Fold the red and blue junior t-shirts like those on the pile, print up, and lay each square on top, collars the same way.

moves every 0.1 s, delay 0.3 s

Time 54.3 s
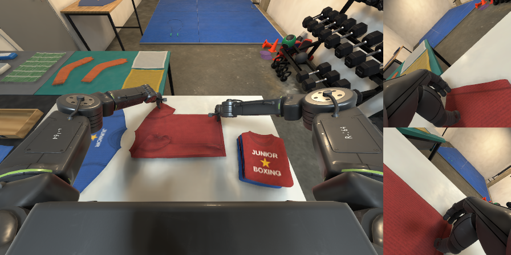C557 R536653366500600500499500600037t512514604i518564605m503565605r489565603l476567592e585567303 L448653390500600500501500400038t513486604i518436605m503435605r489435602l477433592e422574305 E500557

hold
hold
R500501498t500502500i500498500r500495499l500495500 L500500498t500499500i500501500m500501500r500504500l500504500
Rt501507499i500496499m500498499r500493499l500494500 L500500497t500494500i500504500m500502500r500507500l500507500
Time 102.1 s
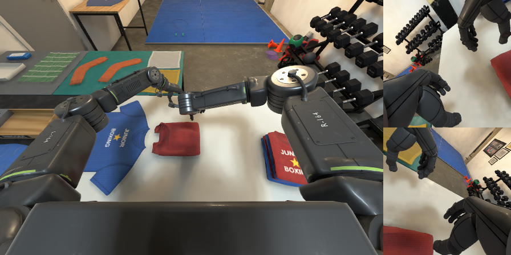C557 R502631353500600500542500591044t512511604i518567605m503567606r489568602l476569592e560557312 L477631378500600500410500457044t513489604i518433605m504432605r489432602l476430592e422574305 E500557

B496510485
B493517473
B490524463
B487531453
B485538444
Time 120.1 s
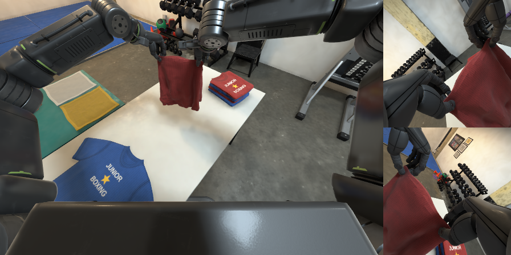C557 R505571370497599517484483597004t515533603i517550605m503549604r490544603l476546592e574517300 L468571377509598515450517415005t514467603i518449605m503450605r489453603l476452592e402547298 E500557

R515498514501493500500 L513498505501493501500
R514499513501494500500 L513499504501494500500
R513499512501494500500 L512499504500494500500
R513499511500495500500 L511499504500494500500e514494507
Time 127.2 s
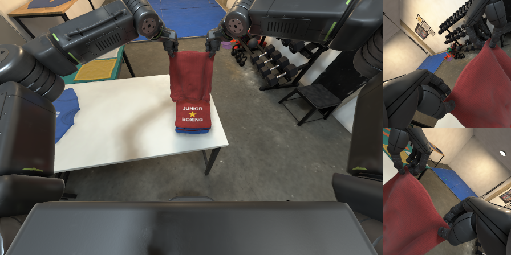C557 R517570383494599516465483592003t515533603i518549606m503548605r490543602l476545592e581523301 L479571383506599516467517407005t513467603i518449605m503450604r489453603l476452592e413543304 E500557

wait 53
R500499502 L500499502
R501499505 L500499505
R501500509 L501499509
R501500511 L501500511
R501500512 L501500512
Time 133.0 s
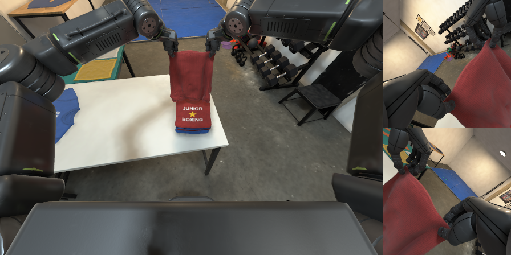C557 R517570384494599516465483592003t515533603i518549606m503548605r490543602l476545592e580524301 L479571384506599516467517407005t513467603i518449605m503450604r489453603l476452592e414543304 E500557

R501499513 L501500513
R501500513 L500500513
R501500514 L501500514
R501500515 L501500515
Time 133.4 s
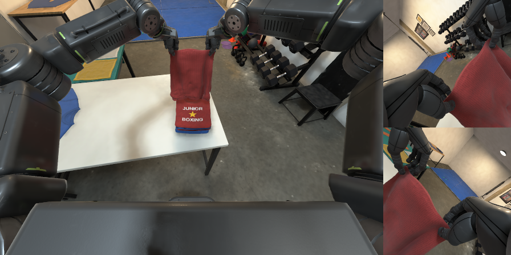C557 R517571388494599516465483592003t515533603i518549606m503548605r490543602l476545592e578526303 L480571388506599516467517407005t513467603i518449605m503450604r489453603l476452592e417543305 E500557

R501500516 L501500516
R501501516 L501501516
R501501516 L501501516501499500500
R501502515 L501501515
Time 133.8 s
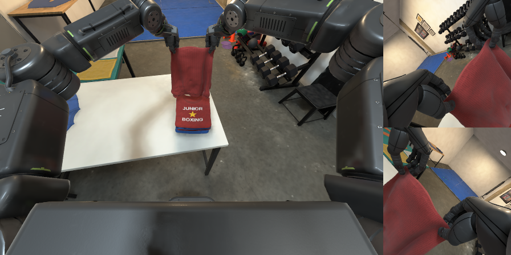C557 R517571394494599516465483592003t515533603i518549606m503548605r490543602l476545592e574528305 L480571393506599516467517407005t513467603i518449605m503450604r489453603l476452592e421544307 E500557

R501502515 L500501515i500505499
R501503514 L500502514
R500503513 L500503513
R501505513 L500505513t500494498i499506498m500503499r500501500
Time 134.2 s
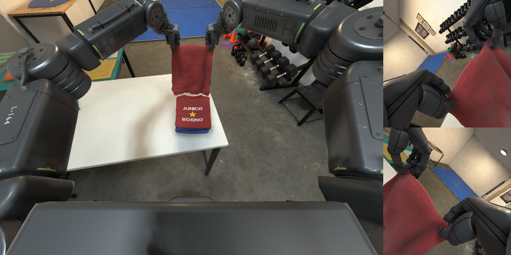C557 R518572399494599515465483592003t515533603i518549606m503548605r490543602l476545592e570532308 L480572399506599516468517407005t513467603i518450605m503450604r489453603l476452592e427544309 E500557

R500507513 L500507513l500501500
R500511512 L500511513
R500514512 L499514512
R500516510 L499516510
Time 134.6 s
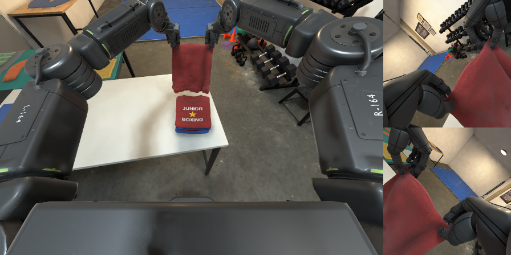C557 R518573405494599516465483592003t515533603i518549606m503548605r490543602l476545592e564536310 L480573404506599516468517407004t513467603i518450605m503450604r489454603l476452592e433545310 E500557

R500517509 L500516509
R500516506 L499515506t501493498
R500514502501500500500 L500514502
R501511496 L500511496501500500500
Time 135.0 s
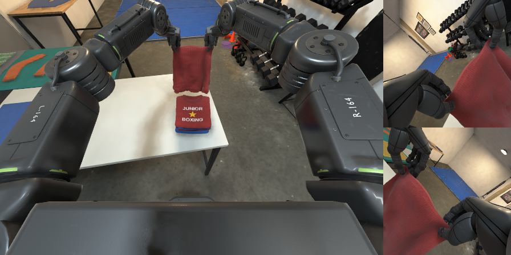C557 R518579409494599515465483592003t515533603i518549606m503548605r490543602l476545592e558541311 L480578408506598516468517407004t513467603i517450605m503451604r489454603l476453592e439548311 E500557

R501509490502500500500e514497498 L500509490502500500500r500501499
R501508482503500501500 L500508482e472504496
R501507476504500501500 L499508476503500499500e464503495
R501507471504500502500 L499508471504500498500
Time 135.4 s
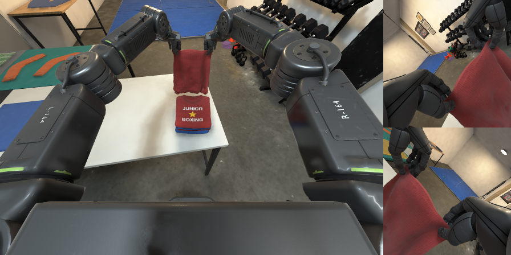C557 R518583409494598516465483592003t515533603i518549606m503548605r490543602l476545592e558543311 L480583409506598517468518407004t513467603i517450605m503450604r489454602l476453592e439550311 E500557

R501508469504500502500 L499508469504500498500
R500508468504499502500 L500508469504500498500
R500509469504499502500 L500509470504500498500
R501510471504500502500 L500510471504500498500
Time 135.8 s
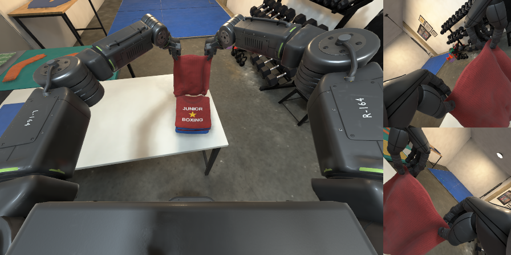C557 R518586402493597521466477591003t515533603i518549606m503548605r490543602l476545592e570537309 L480586402507597521468522408004t513467603i517450605m503451604r489455602l476453592e426551309 E500557

R501511473504500502500 L500512473504500498500
R501513474504500502500 L500513474504501498500
R500514474504499502500 L500514475505501498500
R500516474504500502500 L500515475505500498500
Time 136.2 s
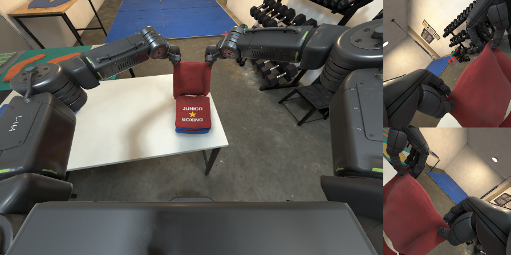C557 R518589394491596526466472590003t515533603i518549606m503548605r490543602l476545592e578534306 L480589393509596526469528409004t513467603i517450605m503451604r489455602l476453592e416554306 E500557

R500516475505500502500 L500516475505500498500e483512490
R500516475505500502500 L500516475505500498500
R501516476505500502500 L500516476505500498500
R501516476505500502500e515519494 L500516476505500498500
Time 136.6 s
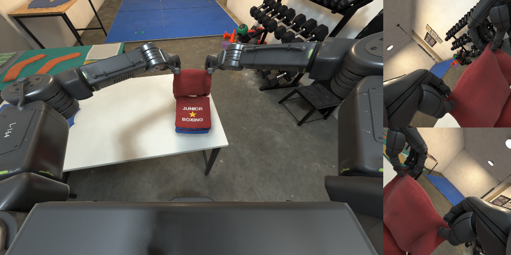C557 R518594386489594531466467588003t515533603i518549606m503548605r490543602l476545592e585539303 L481594385511594532469533411004t513467603i517450605m503451604r489455602l476453592e410558302 E500557

R501516477505500503500 L500516477505500498500
R500516478505499503500 L500516477505500498500
R500515478505499502500 L499516478505500498500
R500514479505500502500 L500515479505500498500
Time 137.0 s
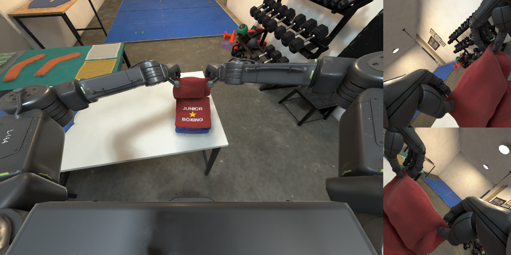C557 R518600379487592536467461586003t515533603i518549606m503548605r490543602l476545592e591545301 L481600378513592537470539413004t513467603i517450605m503451604r489455602l476453592e405563299 E500557

R501514479505500502500 L500514480504500499500
R501514480505500502500 L500514481504500499500
R501514481504500502500 L500514481504500499500
R500513482504500502500 L500513482504500498500
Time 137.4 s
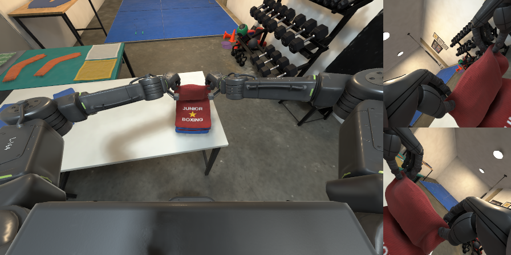C557 R518605372484590542468455584003t515533603i518549606m503548605r490543602l476545592e596552299 L481605371515589542471545415004t513467603i517450605m503451604r489455602l476453592e402569295 E500557

R500513483504500501500 L500513483504500498500
R500513484504500501500 L500512484504500499500
R500512484504500501500e505511495 L499512484504500499500
R501511485504500501500 L499511485504500499500e495509492
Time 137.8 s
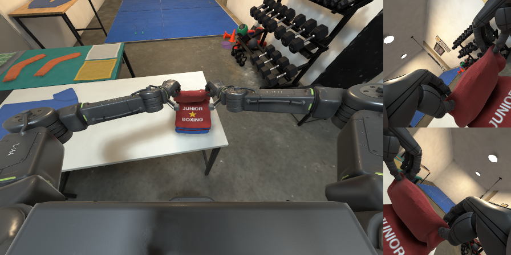C557 R518609367482587546469451581003t515533603i518549606m503548605r490543602l476545592e599559296 L481609366516587546472549417004t513467603i517450605m503451604r489455602l476453592e400575292 E500557

R501510485503500502500 L500511485
R501510487503500502500 L500510487503500499500
R500509487 L500509487503500499500
R500509489503500501500 L500508488503500499500
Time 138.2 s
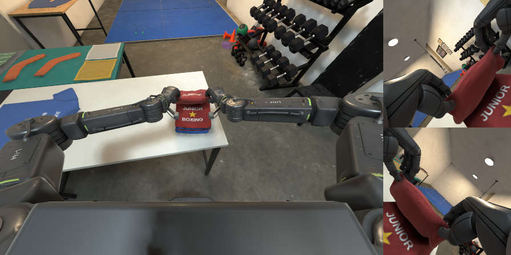C557 R519613362481585550470447579003t515533603i518549606m503548605r490543602l476545592e600562295 L481613361517585550472553420004t513467603i517450605m503451604r489455602l476453592e398578289 E500557

R500508489 L500508489503500499500
R500507490503500501500 L500507491
R500506491 L500506492502500499500
L500503494
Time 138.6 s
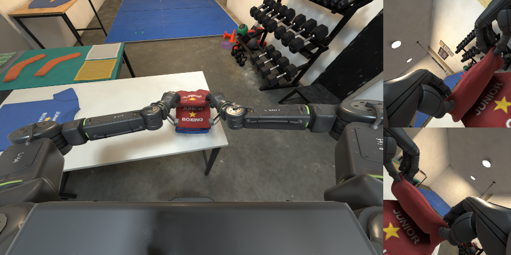C557 R519616359480583552471444578003t515533603i518549606m503548605r490543602l476545592e601566293 L481616358518583553473556421004t513467603i517450605m503451604r489455602l476453592e397581287 E500557

hold
hold
hold
hold
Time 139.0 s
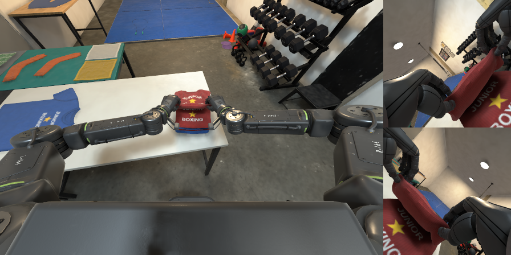C557 R518618357480582553471443577003t515533603i518549606m503548605r490543602l476545592e601568292 L481618356518582554474557422004t513467603i517450605m503451604r489455602l476453592e397583286 E500557

hold
L499500499
hold
hold
L499499499
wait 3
R500501497501500500500 L500501497501500500500
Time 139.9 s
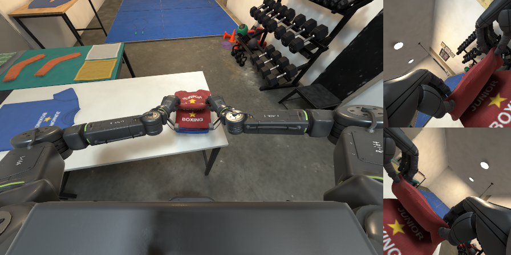C557 R518618357480582553471443577003t515533603i518549606m503548605r490543602l476545592e601568292 L481618356518582554474557422004t513467603i517450605m503451604r489455602l476453592e397583285 E500557

R500502494 L500502495
R500504492502500501500 L500504492502500499500
R500505490503500501500 L500505490502500499500
R500506489503500501500 L500507489503500499500
R500507487503500501500 L500507488503500499500
R500508487503500501500 L499509487504500499500
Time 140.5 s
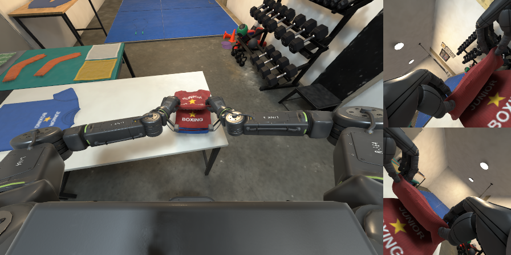C557 R518619355479581555471442576003t515533603i518549606m503548605r490543602l476545592e602570291 L481619355519581555474558423004t513467603i517450605m503451604r489455602l476453592e397585284 E500557

R500510486503499501500 L499509486504500499500
R500511486504500501500 L500511486504500499500
R501511486504500502500 L500511486504500499500
R501511486504500502500e500511495 L500512486503500498500
